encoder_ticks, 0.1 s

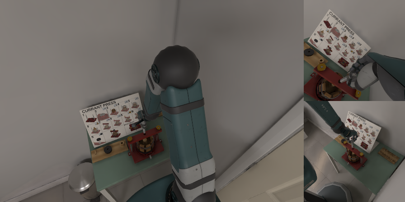R joints 2 26 134 -12 0, 489 1 294, -10 1 -100, 99 -4 -10, 22, tips 15 28 124, 24 65 126, 6 66 125. Torso joints 842. Base. Camera 12 142 1014, 64 -26 -72, -38 -93 0
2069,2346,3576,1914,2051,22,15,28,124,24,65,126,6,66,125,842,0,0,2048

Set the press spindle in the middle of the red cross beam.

2076,2366,3576,1898,2045,7,16,45,119,23,56,123,5,57,121,842,0,0,2048
